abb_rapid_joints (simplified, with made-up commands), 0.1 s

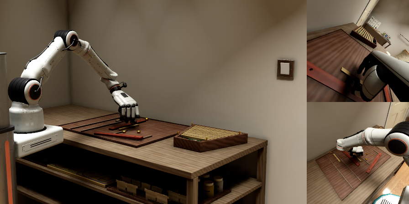R joints 2 46 82 -63 79 100, 679 -162 855, -1 -1 -100, -23 -97 1, 7, tips 24 46 155, 25 86 157, 9 62 105, -14 57 94, -30 56 85. Torso joints 530. Base. Camera -1377 -1425 1414, 87 47 -18, 47 -88 0
MoveAbsJ [2.3,46.2,81.7,-63.0,79.0,99.7], v10, fine, tool0;
g_MoveTo 6.7;
Set_thumb [24.4,45.8,154.7];
Set_index [25.3,85.6,156.7];
Set_middle [9.2,62.1,105.5];
Set_ring [-13.9,57.0,93.5];
Set_little [-29.9,55.6,84.7];
Set_torso [530.3];
Set_base [0.0,0.0,0.0];

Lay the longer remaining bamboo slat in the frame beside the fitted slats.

g_MoveTo 5.3;
Set_thumb [24.4,47.6,154.4];
Set_index [25.3,86.0,156.5];
Set_middle [9.2,62.4,105.7];
Set_ring [-13.9,57.0,93.2];
Set_little [-29.5,55.6,85.0];
